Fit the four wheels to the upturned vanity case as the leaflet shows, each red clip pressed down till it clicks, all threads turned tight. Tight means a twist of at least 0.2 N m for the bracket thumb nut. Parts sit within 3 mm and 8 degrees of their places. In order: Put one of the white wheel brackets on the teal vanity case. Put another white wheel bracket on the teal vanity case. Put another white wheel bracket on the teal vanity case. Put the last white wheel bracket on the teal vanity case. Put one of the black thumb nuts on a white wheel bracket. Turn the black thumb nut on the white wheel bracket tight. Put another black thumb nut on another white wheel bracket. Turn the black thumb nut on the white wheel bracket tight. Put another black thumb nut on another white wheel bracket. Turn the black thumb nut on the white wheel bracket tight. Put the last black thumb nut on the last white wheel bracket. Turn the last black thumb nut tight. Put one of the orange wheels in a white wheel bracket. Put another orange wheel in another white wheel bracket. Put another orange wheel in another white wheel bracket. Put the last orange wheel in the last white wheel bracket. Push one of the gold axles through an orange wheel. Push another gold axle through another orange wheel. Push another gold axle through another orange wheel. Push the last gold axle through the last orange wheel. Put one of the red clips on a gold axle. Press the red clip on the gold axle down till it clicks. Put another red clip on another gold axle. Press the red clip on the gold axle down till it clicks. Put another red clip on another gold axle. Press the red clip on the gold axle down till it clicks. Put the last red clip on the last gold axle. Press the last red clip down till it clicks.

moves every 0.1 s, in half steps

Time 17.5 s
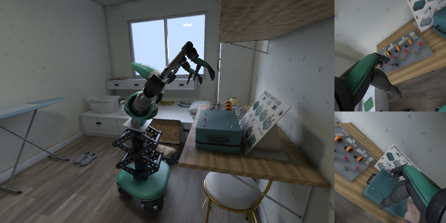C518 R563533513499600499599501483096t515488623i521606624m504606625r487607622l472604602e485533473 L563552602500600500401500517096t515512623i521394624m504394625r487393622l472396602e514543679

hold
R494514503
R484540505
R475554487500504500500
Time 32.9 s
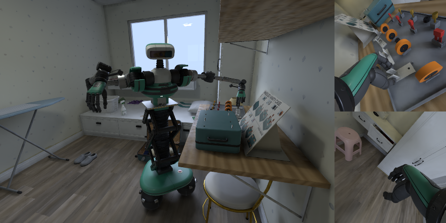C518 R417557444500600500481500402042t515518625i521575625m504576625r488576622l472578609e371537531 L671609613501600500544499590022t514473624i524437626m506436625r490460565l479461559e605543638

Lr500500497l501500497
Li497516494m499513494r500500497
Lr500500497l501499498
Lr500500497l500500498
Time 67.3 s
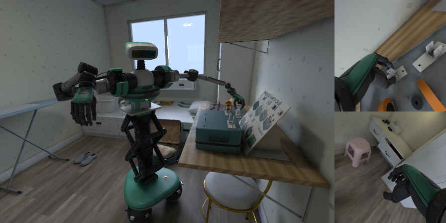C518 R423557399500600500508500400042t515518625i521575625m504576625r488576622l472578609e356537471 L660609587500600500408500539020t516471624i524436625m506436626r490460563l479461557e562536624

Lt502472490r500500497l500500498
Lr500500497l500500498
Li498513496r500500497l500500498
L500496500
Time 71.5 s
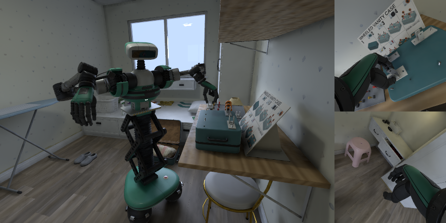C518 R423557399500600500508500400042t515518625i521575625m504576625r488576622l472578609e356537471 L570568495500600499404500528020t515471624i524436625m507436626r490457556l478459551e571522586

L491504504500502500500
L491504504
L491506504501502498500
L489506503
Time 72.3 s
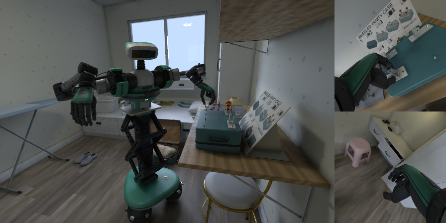C518 R423557399500600500508500400042t515518625i521575625m504576625r488576622l472578609e356537471 L566570497501600500405501530020t514471624i524436625m507436626r490457556l478459551e571523586

L495508502
L495508502
L495510502
L496510503
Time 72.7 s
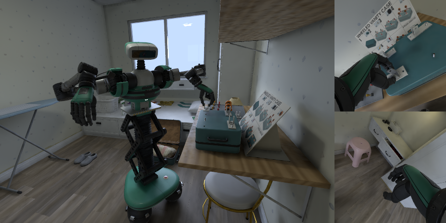C518 R423557399500600500508500400042t515518625i521575625m504576625r488576622l472578609e356537471 L565572497501600500405501530020t515471624i524436625m506436626r490457556l478459551e571523586

L497510501
L500510500
L500510500
L500512500
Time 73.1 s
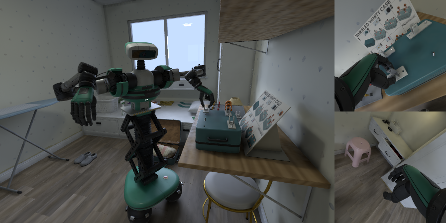C518 R423557399500600500508500400042t515518625i521575625m504576625r488576622l472578609e356537471 L565575497501600500405501530020t515471624i524436625m506436626r490457556l478459551e571524586

L500512500
L500510500
L500510500
L500510500
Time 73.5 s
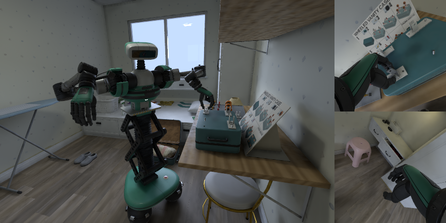C518 R423557399500600500508500400042t515518625i521575625m504576625r488576622l472578609e356537471 L565578497501600500405501530020t515471624i524436625m506436626r490457556l478459551e572525586

L500510500
L500510500
L500508500
hold
hold
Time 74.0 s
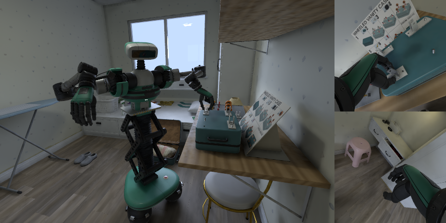C518 R423557399500600500508500400042t515518625i521575625m504576625r488576622l472578609e356537471 L565579497501600500405501530020t515471624i524436625m506436626r490457556l478459551e572526585

L500500500
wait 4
Lt502485496i499507498m500508497
Lt500499500i500501500m500501500
Lt500501500i500499500m500499500
Lt500501500i500498500m500498500
Lt500501500i500498500m500498500
Lt500502500i500497500m500497500
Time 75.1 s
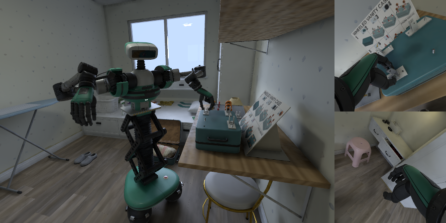C518 R423557399500600500508500400042t515518625i521575625m504576625r488576622l472578609e356537471 L565579497501600500405501530026t515474625i524433625m506433626r490457556l478459551e572526585

Lt500507500i500493500m500493500r500502503l500501501
Lt500505500i500495500m500494499r500503504l501502505
Lr500502506l500501504
hold
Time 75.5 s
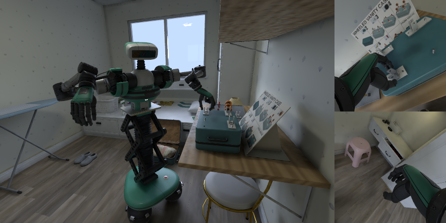C518 R423557399500600500508500400042t515518625i521575625m504576625r488576622l472578609e356537471 L565579497501600500405501530037t515479625i524428625m507427625r490460561l478460555e572526585

L500484500t500499500m500501500l500500502
L502456501r500500502
L517452514r500500502
L547476535r500500502l501500502
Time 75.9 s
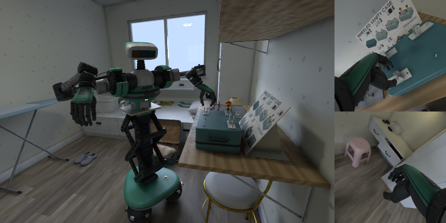C518 R423557399500600500508500400042t515518625i521575625m504576625r488576622l472578609e356537471 L566572498501600500405501530035t515478625i524428625m506428625r490460564l478460557e571524587

L571504550501498498500r500500502
L582518558r500500502
L582524558500498500500l500500501e489514574
L580524557500496500500e487512570
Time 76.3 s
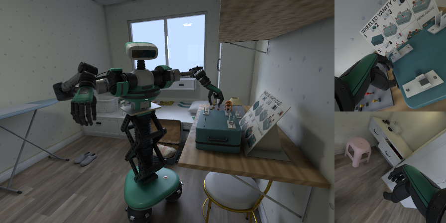C518 R423557399500600500508500400042t515518625i521575625m504576625r488576622l472578609e356537472 L583575509501600500404501529035t515478625i524428625m506428625r490460566l479460559e570528603

L580524557500496500500l500501501e484514562
L580528557500496500500e483518557
L581528556e483514548
L581528556500498500500e484510541
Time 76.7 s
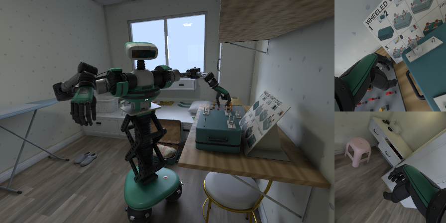C518 R423557399500600500508500400042t515518625i521575625m504576625r488576622l472578609e356537471 L603582523500600500404500527035t515478625i524428625m506428625r490460566l478461560e566531615

L580528557500496500500
L579528557
L579530557500496500500
L579528555
